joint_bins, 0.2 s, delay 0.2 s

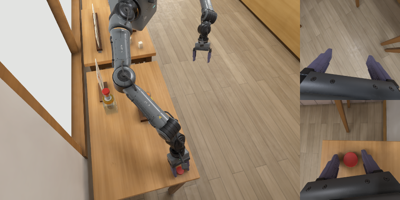R joints 54 63 -63 49 -47 -18 -73, 560 -713 19, 36 -32 -87, -67 -75 0, 61. L joints 69 41 -90 109 -53 -21 -130, 467 69 39, 24 -39 -89, -96 6 -28, 94. Torso joints 395. Base. Camera 485 -956 944, -21 51 -83, 92 39 1

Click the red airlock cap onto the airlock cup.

128 128 128 128 128 128 128 49 128 128 128 128 128 128 128 255 128 128 128 128
